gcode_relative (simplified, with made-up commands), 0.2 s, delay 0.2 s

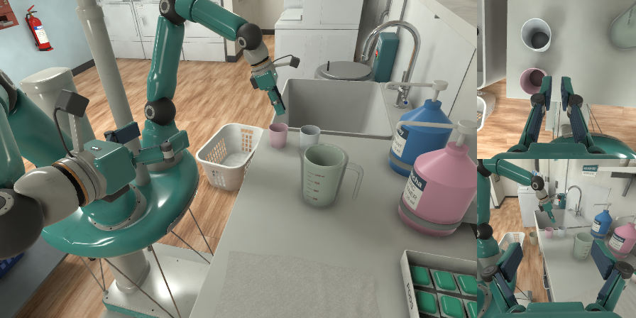R 370 -295 361, 27 96 -7, 96 -26 10, 96. L 490 197 170, 39 2 -92, 5 -100 0, 14. Camera 611 -653 600, -24 77 -59, 96 26 -5

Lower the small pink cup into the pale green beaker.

T2 G91 G1 X-5.0 Y13.3 Z-22.9 A-0.1 B0.2 C0.9 S13.8
